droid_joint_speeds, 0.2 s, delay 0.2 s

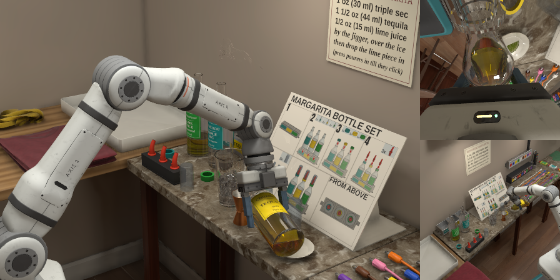R joints -11 34 88 -26 66 114, 639 16 91, -1 -41 -91, 100 -2 0, 77. Torso joints 398. Base. Camera 23 -1228 865, 33 86 -38, 93 -36 0

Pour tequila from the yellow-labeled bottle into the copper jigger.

[-0.05, -0.02, 0.04, -0.16, 0.05, 0.09, 0.39, 0.000, 0.000, 0.000, 0.00]
